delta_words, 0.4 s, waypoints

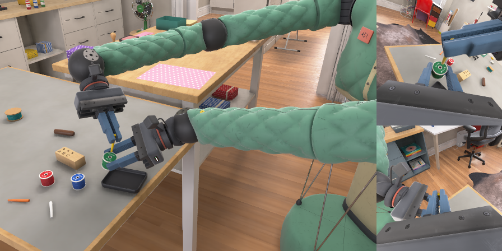R -167 384 605, 42 56 -71, -81 -13 -58, 6. L -185 456 617, -92 34 -22, -31 -24 92, 34. Camera 573, 0 50 86, 100 -1 0

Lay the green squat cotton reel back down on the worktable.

R down 3 away 6 tipaway 1 ccw 1 tipleft 1 close 6 L left 15 down 40 near 59 tipnear 7 tipright 12 close 10
